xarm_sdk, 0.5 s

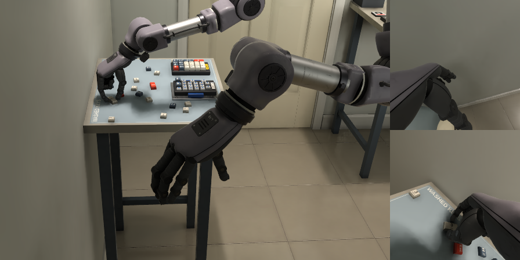R 479 -343 19, 0 0 -100, 100 -7 0, 11, tips 15 28 125, 22 65 126, 5 43 74, -11 40 66, -27 37 59. L 487 386 214, 0 0 -100, -100 0 0, 96, tips 15 12 123, 26 -105 124, 5 -106 125, -16 -106 122, -40 -102 103. Base. Camera 724 992 700, -32 -80 -51, -94 35 4
right.set_servo_cartesian([479.2, -343.4, 19.2, -179.9, -0.1, 86.0])
right.set_gripper_position(97)
right.move_thumb(15.0, 28.2, 124.9)
right.move_index(22.1, 65.1, 126.0)
right.move_middle(5.0, 43.3, 73.9)
right.move_ring(-11.3, 39.9, 65.8)
right.move_little(-27.0, 37.5, 59.1)
left.set_servo_cartesian([486.9, 385.9, 214.4, -180.0, 0.0, -90.0])
left.set_gripper_position(850)
left.move_thumb(15.0, 12.0, 123.1)
left.move_index(25.9, -105.4, 124.4)
left.move_middle(5.0, -106.2, 125.3)
left.move_ring(-16.1, -106.3, 121.7)
left.move_little(-39.7, -102.0, 103.2)
base.move(0.0, 0.0, 0.0)

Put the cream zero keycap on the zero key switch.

right.set_servo_cartesian([479.5, -343.5, 16.4, -179.8, -0.1, 86.5])
right.set_gripper_position(0)
right.move_thumb(15.6, 39.5, 122.1)
right.move_index(20.6, 53.4, 123.4)
right.move_middle(5.0, 43.2, 72.9)
right.move_ring(-11.5, 39.7, 65.6)
right.move_little(-27.0, 37.5, 58.1)
left.set_servo_cartesian([486.9, 386.1, 214.5, -180.0, 0.0, -90.0])
base.move(-0.1, -0.1, 0.0)
